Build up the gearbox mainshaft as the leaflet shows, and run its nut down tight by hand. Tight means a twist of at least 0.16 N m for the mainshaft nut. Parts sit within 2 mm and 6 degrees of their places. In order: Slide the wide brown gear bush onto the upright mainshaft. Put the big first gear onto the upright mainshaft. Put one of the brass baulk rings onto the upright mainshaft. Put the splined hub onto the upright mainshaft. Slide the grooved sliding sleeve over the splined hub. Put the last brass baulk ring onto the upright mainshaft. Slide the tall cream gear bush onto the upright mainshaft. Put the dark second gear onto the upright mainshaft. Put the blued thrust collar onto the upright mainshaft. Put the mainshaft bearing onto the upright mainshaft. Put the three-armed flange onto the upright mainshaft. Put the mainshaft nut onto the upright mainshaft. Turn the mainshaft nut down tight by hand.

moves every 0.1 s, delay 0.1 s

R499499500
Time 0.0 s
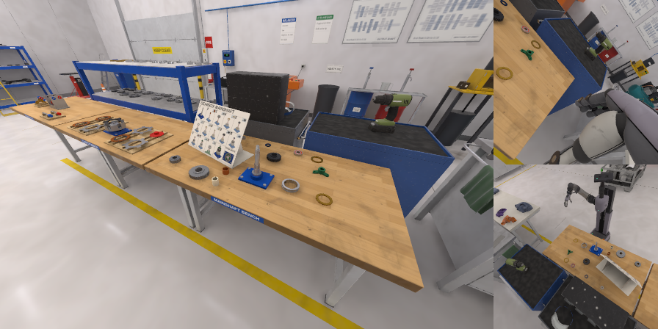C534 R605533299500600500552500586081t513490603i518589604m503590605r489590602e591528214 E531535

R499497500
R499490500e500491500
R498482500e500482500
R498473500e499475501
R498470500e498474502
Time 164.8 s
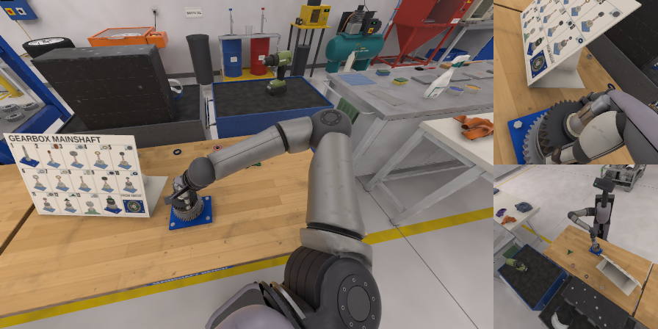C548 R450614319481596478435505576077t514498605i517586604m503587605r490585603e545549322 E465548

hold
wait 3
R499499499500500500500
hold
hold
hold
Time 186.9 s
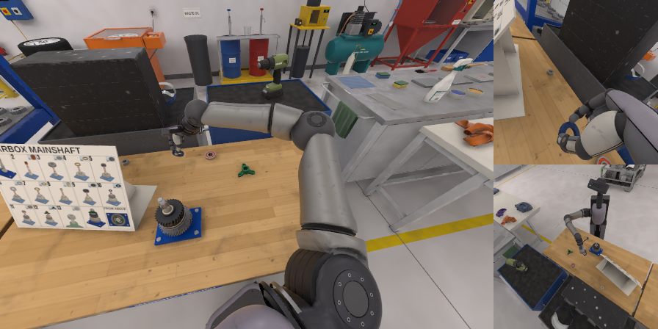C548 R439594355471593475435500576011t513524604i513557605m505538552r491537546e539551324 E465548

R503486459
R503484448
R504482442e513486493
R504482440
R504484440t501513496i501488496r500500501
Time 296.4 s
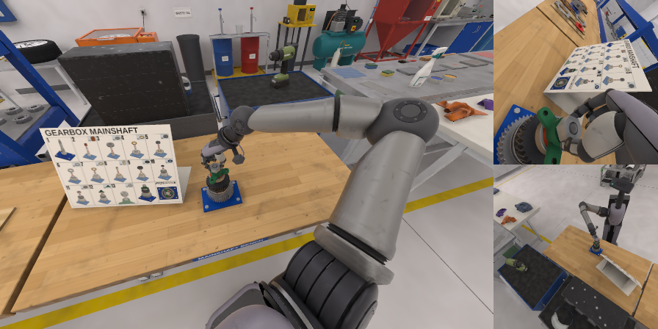C548 R477597337500600500401500513013t505522604i514558605m506537553r492537547e566536307 E465548

Rt501497500i500503500
Rt501497500i500504500
Rt505487500i500512500m500499504r500498503
Rt506486500i499514500m500499506r500498505
Rt506490501i499509500m500499506r500498506
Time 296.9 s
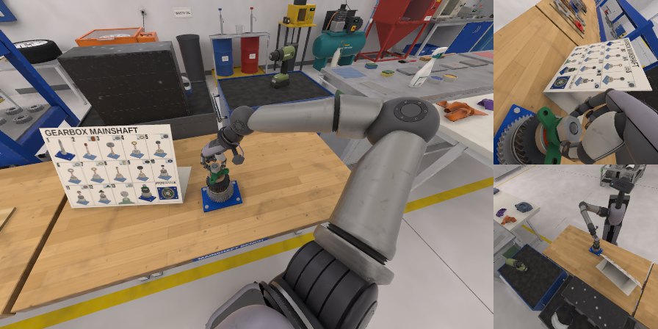C548 R477597337500600500401500514022t506516604i514564605m506537554r492536548e566536307 E465548

Ri499502500m500500505
R499498500m500500504r500499503
R499488500t501501500
R500476499t501501500i499499500r500500502
R501464494e506496493
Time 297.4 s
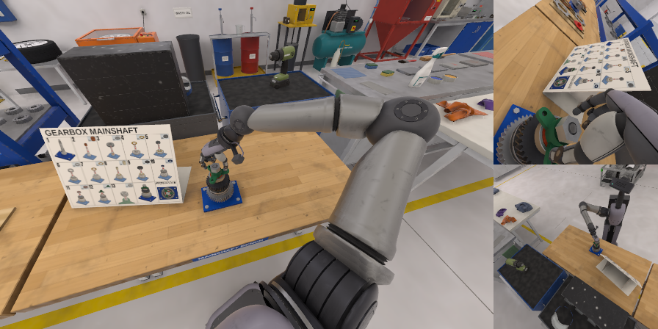C548 R477596337500600500401500514036t511506605i513572606m506536562r492534554e566535307 E465548

R502457489e509500493
R503456485e511506496
R503458483e510508498
R503466485e508509500
R502475488e505508501
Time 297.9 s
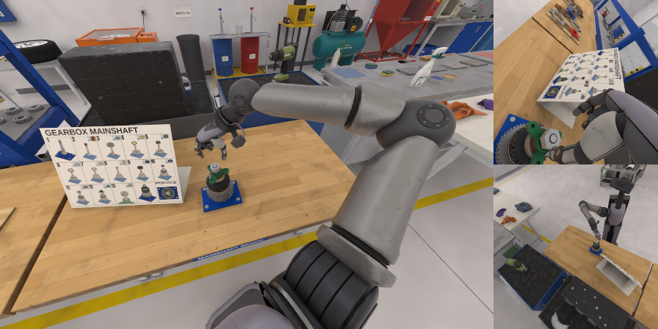C548 R478578333500600500401500514035t512507605i512571606m506536562r492534556e569536305 E465548

R501486493e502505502
hold
hold
hold
hold
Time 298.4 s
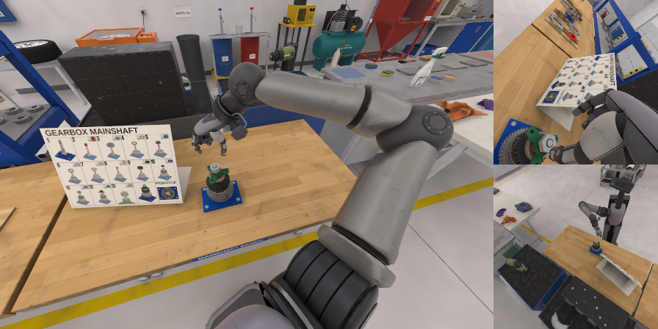C548 R478572330500600500401500514035t512507605i512571606m506536562r492534556e571538305 E465548

hold
hold
hold
hold
hold
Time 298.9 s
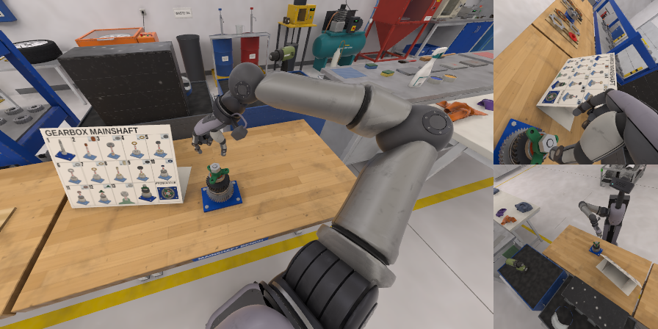C548 R478572330500600500401500514035t512507605i512571606m506536562r492534556e571538305 E465548

hold
hold
hold
hold
hold
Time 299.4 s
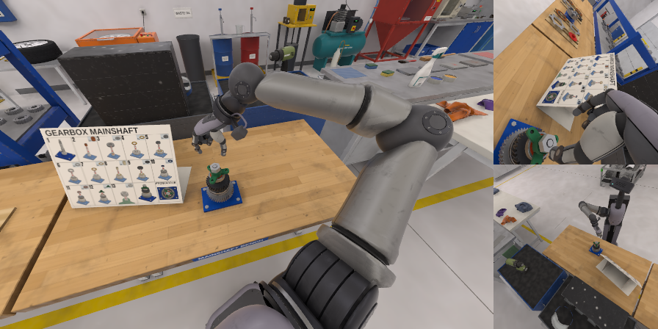C548 R478572330500600500401500514035t512507605i512571606m506536562r492534556e571538305 E465548

done
